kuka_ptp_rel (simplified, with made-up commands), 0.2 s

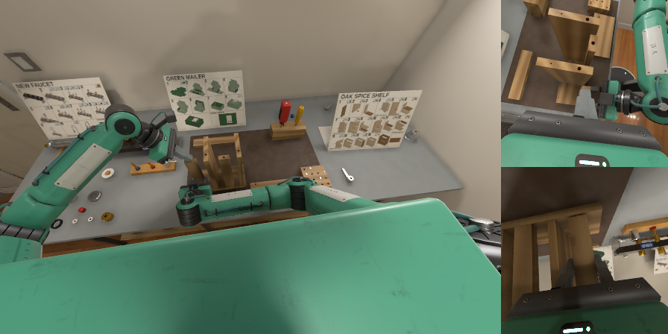R joints 37 -2 -89 95 -18 -96 88, 473 155 130, 82 0 -57, 0 100 1, 39. L joints 41 47 -43 120 82 -86 147, 482 156 286, 0 -50 -87, -100 0 0, 0. Torso joints 846. Base. Head -9 58. Camera 120 -8 763, 52 -8 -85, -15 -99 0

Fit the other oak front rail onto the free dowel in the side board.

R: PTP_REL {A1 -0.14, A2 0.04, A3 -0.06, A4 -0.34, A5 -0.11, A6 0.35, A7 0.16}
R: GRIP(29.7)
L: PTP_REL {A1 -0.48, A2 -0.20, A3 -0.31, A4 -0.31, A5 -0.60, A6 0.44, A7 -0.33}
